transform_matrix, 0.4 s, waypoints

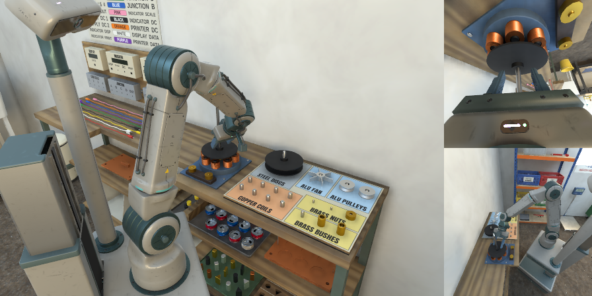R 354 374 107, -15 62 -77, -97 -22 1, 56. Base. Camera 78 -622 668, 23 84 -49, 96 -29 -4
matrix: 0.167 -0.975 -0.149 0.354 -0.749 -0.224 0.624 0.374 -0.641 0.007 -0.767 0.107; gripper: 0.056
base: 0.000 0.000 0.000

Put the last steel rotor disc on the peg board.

matrix: 0.168 -0.975 -0.147 0.351 -0.746 -0.223 0.628 0.387 -0.645 0.004 -0.764 0.091
